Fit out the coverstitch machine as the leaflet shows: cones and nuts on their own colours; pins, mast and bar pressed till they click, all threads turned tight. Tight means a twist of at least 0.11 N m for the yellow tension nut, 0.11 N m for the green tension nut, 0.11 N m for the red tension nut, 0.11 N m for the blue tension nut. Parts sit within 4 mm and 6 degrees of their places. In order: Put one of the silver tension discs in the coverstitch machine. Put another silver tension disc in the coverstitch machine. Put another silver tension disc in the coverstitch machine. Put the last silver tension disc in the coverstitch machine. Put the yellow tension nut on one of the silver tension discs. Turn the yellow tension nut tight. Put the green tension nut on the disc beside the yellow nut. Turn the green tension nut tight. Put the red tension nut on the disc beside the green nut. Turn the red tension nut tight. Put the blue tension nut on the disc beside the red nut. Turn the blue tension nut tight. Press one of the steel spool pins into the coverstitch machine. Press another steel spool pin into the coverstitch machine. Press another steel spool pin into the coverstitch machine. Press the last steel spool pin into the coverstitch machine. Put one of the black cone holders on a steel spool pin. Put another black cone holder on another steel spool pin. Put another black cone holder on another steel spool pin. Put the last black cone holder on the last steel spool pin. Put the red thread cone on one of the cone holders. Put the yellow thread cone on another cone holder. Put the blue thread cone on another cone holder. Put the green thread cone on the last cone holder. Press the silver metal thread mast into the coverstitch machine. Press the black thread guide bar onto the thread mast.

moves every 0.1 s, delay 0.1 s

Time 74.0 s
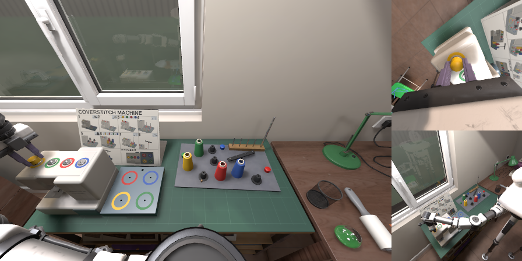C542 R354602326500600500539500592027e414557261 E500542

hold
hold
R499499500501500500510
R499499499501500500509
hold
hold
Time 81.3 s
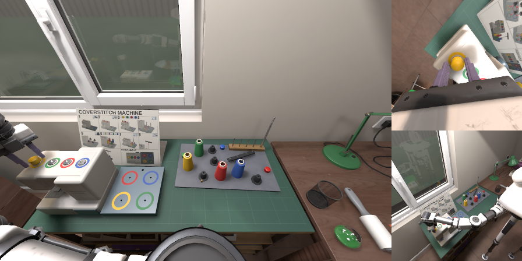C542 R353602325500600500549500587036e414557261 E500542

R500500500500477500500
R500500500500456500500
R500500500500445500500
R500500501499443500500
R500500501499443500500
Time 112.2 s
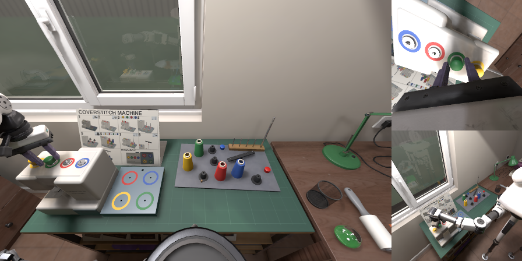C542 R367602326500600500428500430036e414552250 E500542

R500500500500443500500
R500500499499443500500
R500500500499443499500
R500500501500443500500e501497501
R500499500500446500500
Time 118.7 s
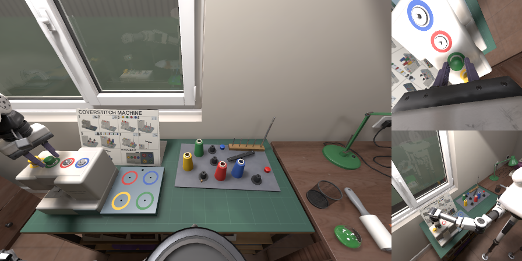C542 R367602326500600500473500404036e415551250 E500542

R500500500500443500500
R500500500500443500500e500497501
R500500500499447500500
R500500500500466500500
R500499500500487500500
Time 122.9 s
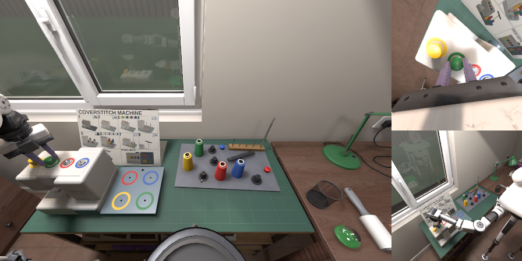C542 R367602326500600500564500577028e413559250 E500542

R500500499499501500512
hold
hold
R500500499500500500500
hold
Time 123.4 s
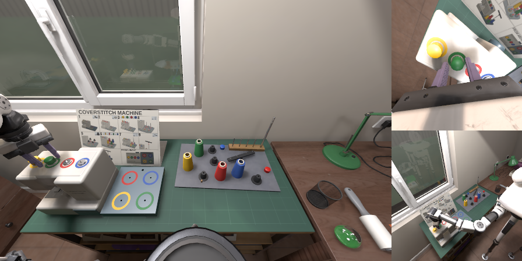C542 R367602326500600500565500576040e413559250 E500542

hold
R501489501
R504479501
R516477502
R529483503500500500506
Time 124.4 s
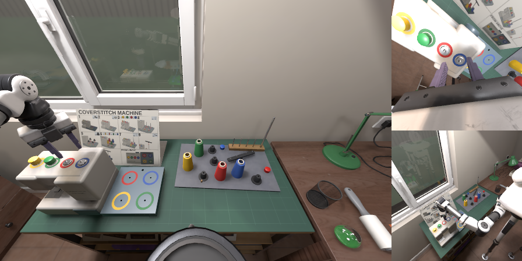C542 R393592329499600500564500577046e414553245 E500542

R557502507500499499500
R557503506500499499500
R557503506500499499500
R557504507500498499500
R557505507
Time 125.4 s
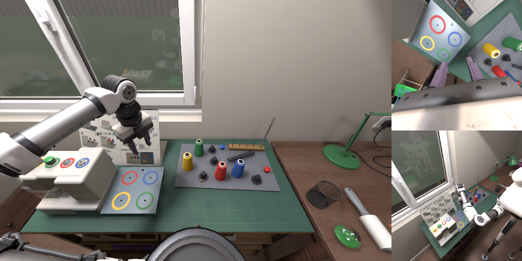C542 R453596338500600500560500580046e416549255 E500542

R556508506500498500500e510490534
R556509507500498499500e512489536
R556509507500498499500
R555509506500498499500
R555510506500498500500e516510547
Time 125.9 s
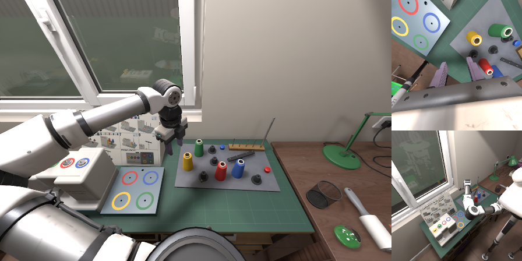C542 R483601342500600500556500583046e421544274 E500542

R555510507e519514549
R556511507500498499500
R555511506
R555512506500498500500
R555513506
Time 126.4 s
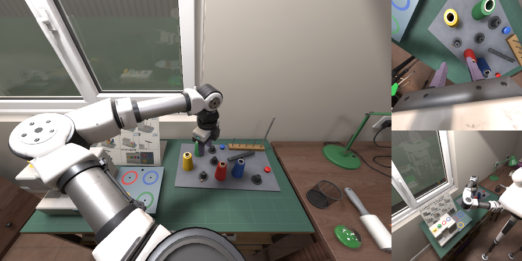C542 R512606346500600500554500584046e433546299 E500542

R555513506501498500500
R555514506
R555515506500498499500
R554516506
R553517507500499499500
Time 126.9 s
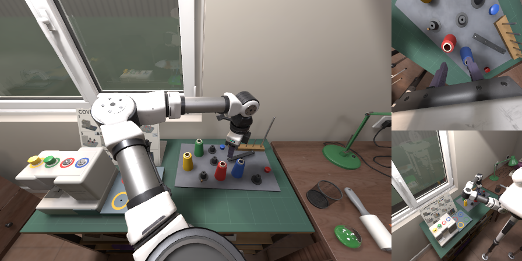C542 R541614350500600500550501586046e455546320 E500542

R553518506501499500500
R553519506501498500500
R553521506
R551524506500499499500
R549527506
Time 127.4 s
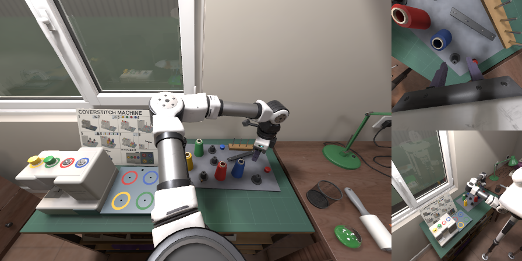C542 R570625353500600500549500587046e481552333 E500542

R547530505
R541534505501499500500
R533536504
R520531503
R510524502500500499500
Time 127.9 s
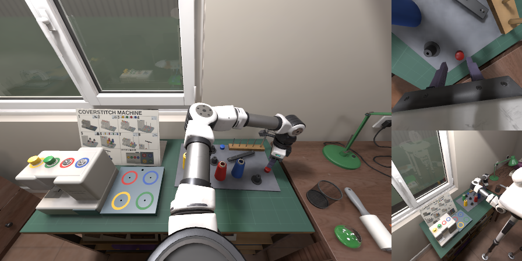C542 R591641356499600500547500588046e504563338 E500542

R503513502
R500505500
hold
hold
R500511501
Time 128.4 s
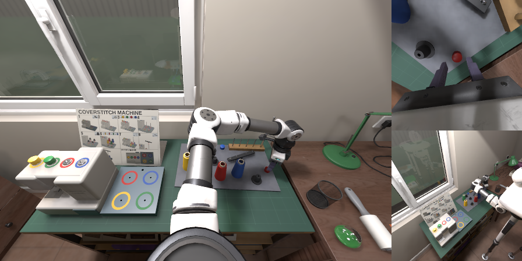C542 R592646356500600500547500588046e507567338 E500542

R500521501
R500522500
R500516500
R501511500
R500509500
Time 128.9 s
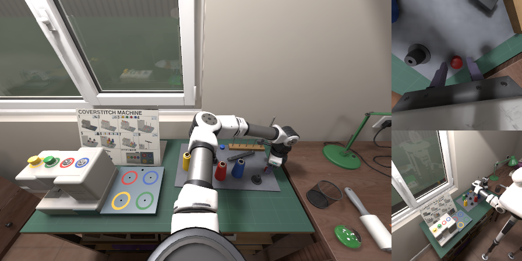C542 R592655357500600500547500588046e508571338 E500542

hold
hold
R500500500500500500495
hold
hold
hold
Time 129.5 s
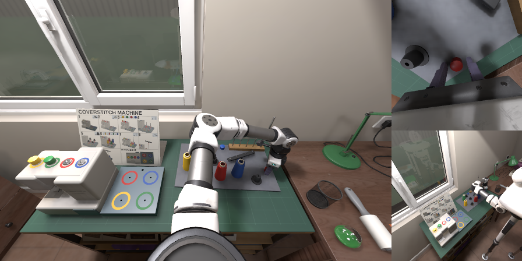C542 R592657357500600500547500588046e508572338 E500542

R500500500500500500495
hold
R500500500500500500495
hold
R500500500500500500495
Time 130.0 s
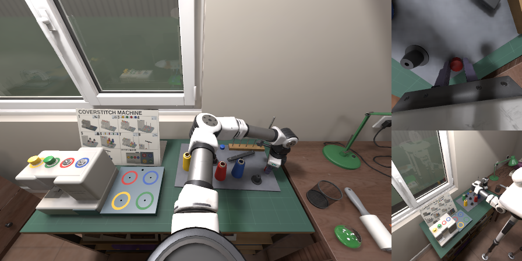C542 R592657357500600500547500588031e508573338 E500542

hold
R500500500500500500495
hold
R500500500500500500495
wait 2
R500488500500495500500
R498475499500490500500
R492462499500486500504
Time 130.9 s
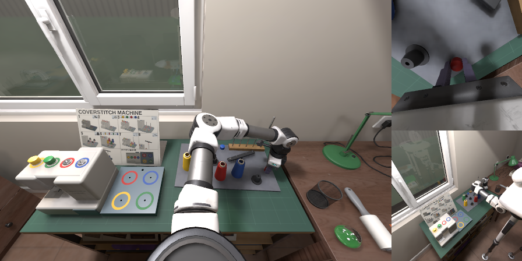C542 R592655357500600500545500589027e508572338 E500542

R484456499500483500500
R474456497500481500500
R470461496500482500500
R479477497500489501500
R492492499499496501500
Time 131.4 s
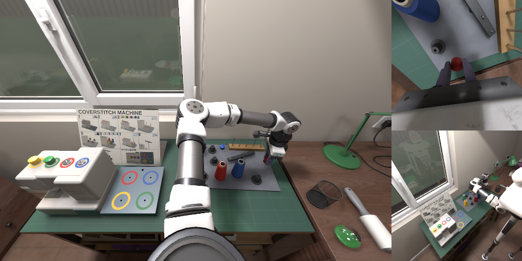C542 R583634355501600501516499599027e496558337 E500542

hold
hold
hold
hold
R483487498500492500500
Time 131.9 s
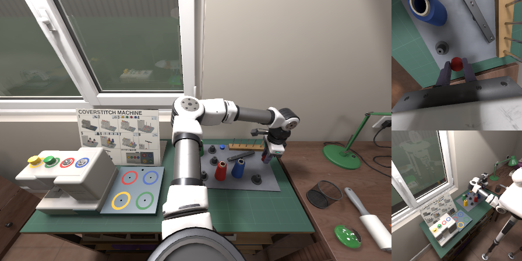C542 R581632355500600500512500599027e495557337 E500542

R464474496500484500500
R453469495500481500500
R452473494500481500500
R452477494500480501500
R450478494499480501500e452495481
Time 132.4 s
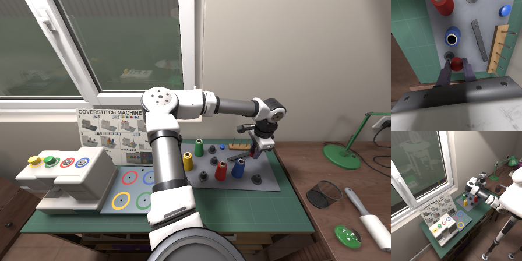C542 R561620352501600501484499599027e477547331 E500542

R449479494499481500500e451501479
R449482494499481500500e452499475
R449483494500481501500e454504474
R448483494500480501500e456507472
R447485494499480500500e459499466
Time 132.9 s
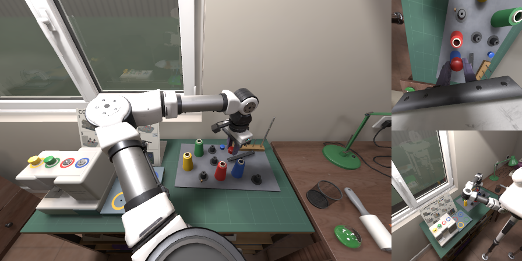C542 R534609348500600501450500587027e452546318 E500542

R447486494499481500500e462494462
R448486494500481501500
R448487494500481501500
R447488494500481500500
R447489494499481500500
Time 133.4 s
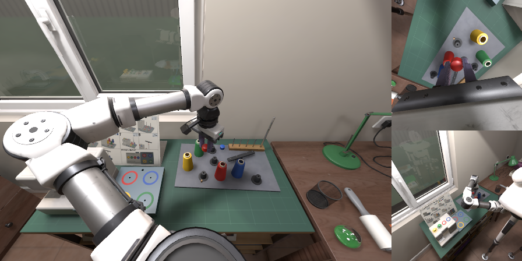C542 R507602344500600501423500564027e433544298 E500542

R447490494499480500500
R447491494500480501500
R447491493500481501500
R447491493500481500500
R447492494500481500500
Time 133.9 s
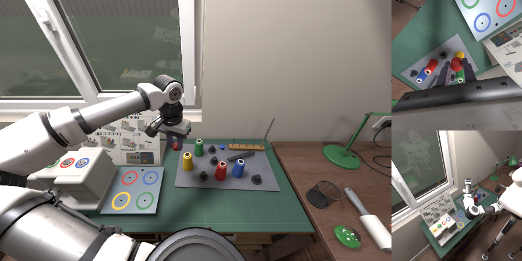C542 R478597340500600500405500533027e421543274 E500542

R447493494500481501500
R447493494499481501500
R447494494499481500500
R446495494500481500500
R446495493500481501500
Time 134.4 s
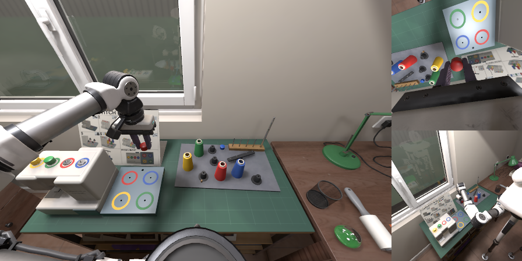C542 R450593336501600500400501498027e417543255 E500542

R447495493500481501500
R447496494500481500500
R446498494500481500500
R446499494500481500500
R447499494500481501500
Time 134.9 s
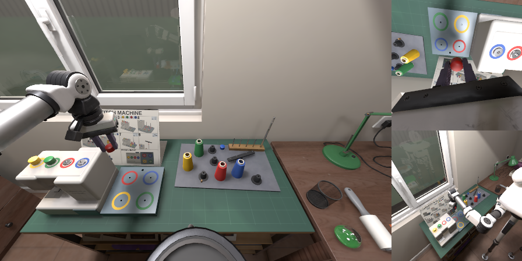C542 R421591332501600500407501463027e417543244 E500542

R446500493500480501500
R446502493500480501500
R447504494500481500500
R451507495500481500500
R456510496500481501500
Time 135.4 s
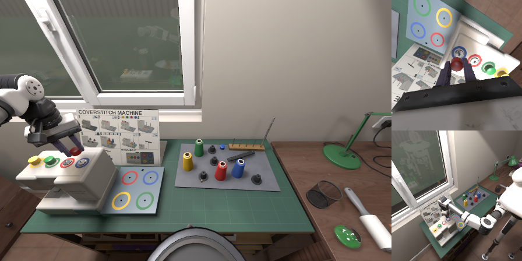C542 R393592328501600500426501433027e417545242 E500542

R468513497500481501500
R481513498500479501500
R491509499499466501500
R498503501499452500500
R500500501500445500500
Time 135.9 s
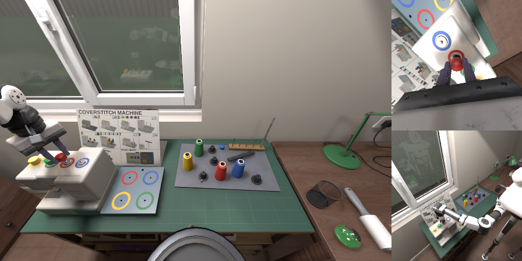C542 R381598326500600500468500405027e416547244 E500542

R501499500500444500500
R500500500500443500500
R500500500500443500500e500499500
R500500501499443500500e499504500
R500500500499443499500
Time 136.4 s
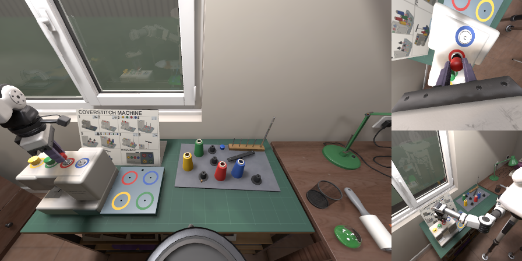C542 R381597326500600500565500424027e417543244 E500542

R500500500499444500500
R501499500500447500500e502495499
R501500500500466500500
hold
hold
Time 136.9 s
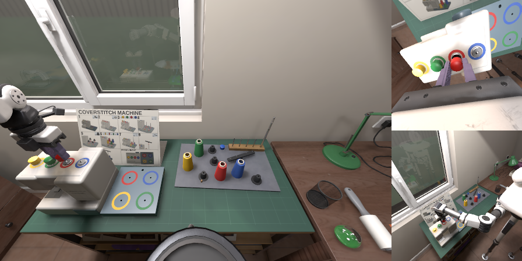C542 R381597326500600500600500495027e418541245 E500542

R500500500500500500500
hold
R500505500
R500510500
R500511500
R500508500
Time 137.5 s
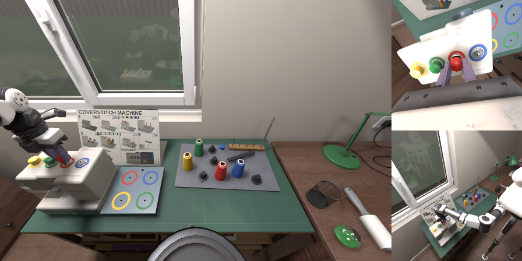C542 R381600326500600500600500496027e418542245 E500542

R500505500
R500502500
hold
hold
R500501500500521500500
R500501500500544500500
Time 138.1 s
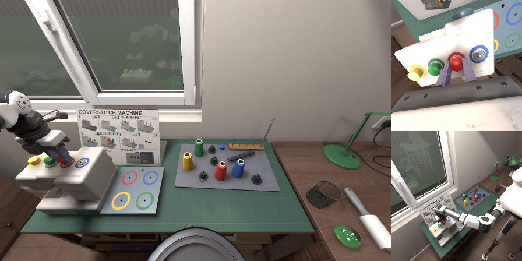C542 R381602327500600500600500496027e417543245 E500542

R500501500500553500500e495515498
R500501500501554500500
R499500500501555500500
R499500500501555500500
R499500500501554500500
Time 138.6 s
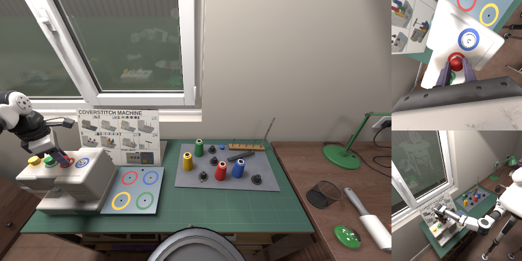C542 R381602327500600500559500419027e415549244 E500542

R499500500501554500500
R499500500501554500500
R499500500501554500500
R499500500501554500500
R499500500501554500500
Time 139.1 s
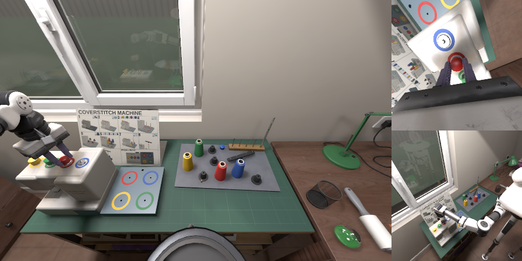C542 R381602326500600499464499407027e414552244 E500542

R499500500501554499500
R499500500501554499500
R499500500501554499500
R500500500501554499500
R500500500501554499500
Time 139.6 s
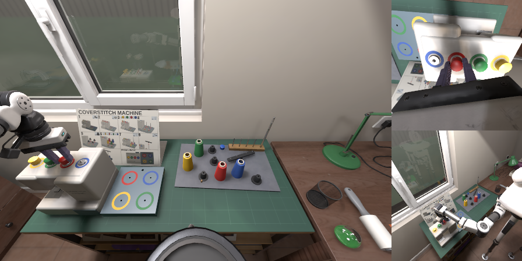C542 R381602326499600499402499479027e413556244 E500542

R500500500501554499500
R500500500501554499500
R500500500501554499500
R500500500500554499500
R500500500500553500500
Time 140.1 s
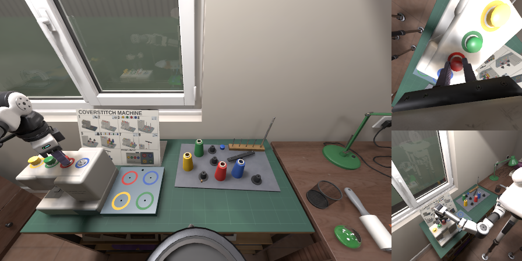C542 R381602326500600500429500570027e413559244 E500542

R500500500501553499500
R500500500500554499500
R500500500501554500500
R500500500501554500500
R500500500501554500500
